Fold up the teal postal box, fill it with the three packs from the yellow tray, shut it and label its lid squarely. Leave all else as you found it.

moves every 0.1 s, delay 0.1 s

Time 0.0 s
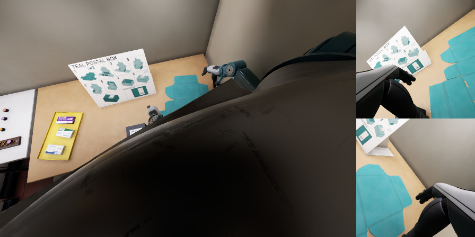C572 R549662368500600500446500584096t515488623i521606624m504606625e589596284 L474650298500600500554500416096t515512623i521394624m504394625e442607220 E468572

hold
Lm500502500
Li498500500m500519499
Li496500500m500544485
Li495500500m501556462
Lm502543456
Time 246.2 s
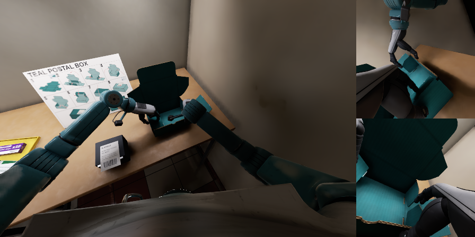C554 R511627348500599511502489599063t516516625i521588626m504601623e568602277 L467627338510599503406511468022t515479624i515427626m506456571e405588269 E494554

R500499501t499464494i501522496m500510500 Li500502500
hold
Rt500485495 Li501504500
Rt500498499i500504498 Lt500499500
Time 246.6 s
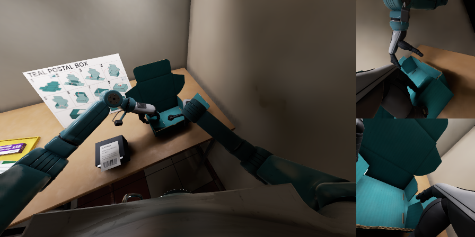C554 R511627348500599511502489599096t515481620i521607624m504611623e568602277 L467627338510599504406511468023t515479623i514426626m506456571e405588269 E494554

L500500500500500500500
Li501505499
Lt500499500
hold
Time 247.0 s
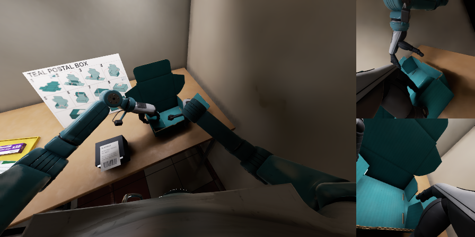C554 R511627348500599511502489599096t515483621i521607624m504612623e568602277 L467627338511599504406511468023t515480624i515428626m506456571e405588269 E494554

Li501504499
Rt500498499i500505497m500501499
Rt500494496i500514492m500507495
Rt501488493i500516489m500512491
Rt501484489i500517488m500517488 Lt500498501i500504500
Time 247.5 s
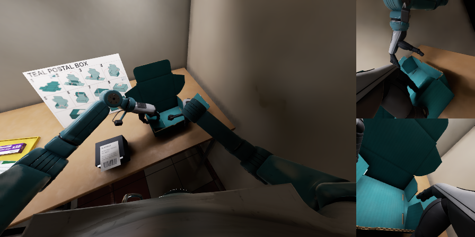C554 R511627348500599511502489599096t515477618i521616619m504617618e568602277 L467627338511599504406511468023t515480624i515428625m506456571e405588269 E494554

Rt499487490i500514488m500513490
Rt500493493i500509491
Ri500505495 Lt500498500
Rt500498497 Lt500498499
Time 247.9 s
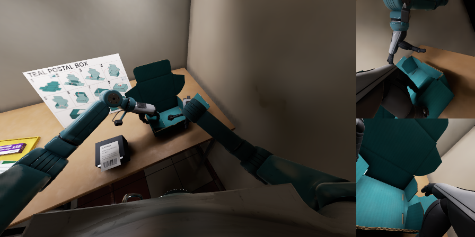C554 R511627348500599511502489599096t515464607i521630607m504630609e568602277 L467627338511599504406511468023t515480624i515428626m506456570e405588269 E494554

hold
hold
Lt500497499
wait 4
Li501504500
R500499499
hold
R500500500
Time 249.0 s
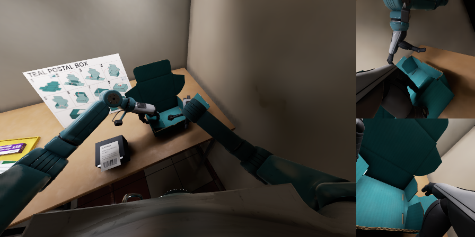C554 R511627348500599511502489599096t515463606i521630607m504630609e568602277 L467627338511599504406511468023t515480624i515428626m506456570e405588269 E494554

hold
Rt500501501i500499501m500499501 Lt500497500
R499501499499500500500t500506506i500494505m500493505
R499503498498500500500t500512510i500488510m500488510 Li500504499
R499504498498499499500t500511509i500488509m500488509
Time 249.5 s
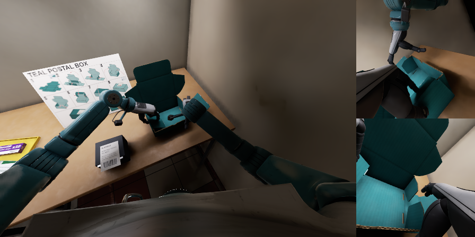C554 R511627348500600510502490600096t515468611i521625612m504625613e568602277 L467627338511599504406511468023t515480624i515428626m506456570e405588269 E494554

Rt500509507i500488509m500488509
Rt500506504i500494504m500494504
Rt500505502i500495503m500495503
Rt500504502i500496502m500497502
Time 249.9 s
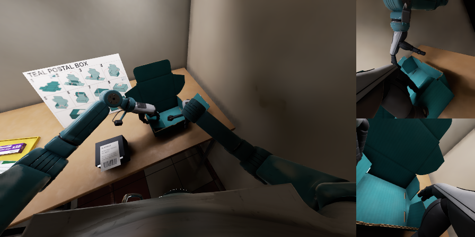C554 R511628347501600509501491600096t515480618i521613620m504613621e568602277 L467627338511599504406511468023t515480624i515428626m506456571e405588269 E494554

Ri500499500m500499500 Li500503499
Rt500502500i500493503m500495501
Rt500495497i500499501m500499501
Rt500501501m500500501
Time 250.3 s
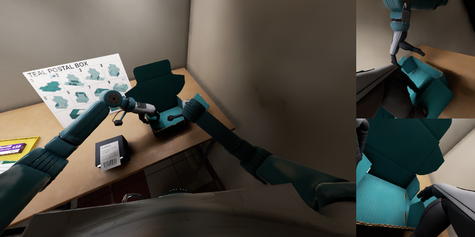C554 R511628347501600509501491600096t515480618i521609622m504610623e568602277 L467627338511599504406511468023t515480624i515428625m506456571e405588269 E494554

R500497501t500502501i500504498m500502499 L500501500500498499500
R499488502t500500501i500505497m500504497 L499500500501494498500i501504500
R499482504499498500500t498494497i500508495m500508495 L499500500502490496500
R500483508498493500500t503491494i500508494m500509494 L500499501502488495500t500497499
